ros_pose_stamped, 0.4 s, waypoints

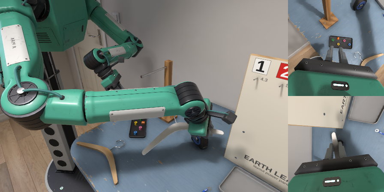R 722 -370 147, 44 40 -80, -21 -82 -53, 17. L 388 -159 148, 55 -2 -84, -1 -100 1, 19. Camera 573 -857 554, -12 86 -50, 99 11 -4
right_pose: {position: {x: 0.7219, y: -0.3697, z: 0.1473}, orientation: {x: -0.935, y: 0.165, z: -0.192, w: 0.250}}
right_gripper: {position: 0.0173}
left_pose: {position: {x: 0.3884, y: -0.1589, z: 0.1485}, orientation: {x: 0.958, y: -0.004, z: 0.286, w: 0.007}}
left_gripper: {position: 0.0187}

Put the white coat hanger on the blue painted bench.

right_pose: {position: {x: 0.7257, y: -0.3927, z: 0.1168}, orientation: {x: -0.958, y: 0.138, z: -0.226, w: 0.107}}
right_gripper: {position: 0.0004}
left_pose: {position: {x: 0.3802, y: -0.1562, z: 0.1566}, orientation: {x: 0.958, y: -0.003, z: 0.286, w: 0.007}}
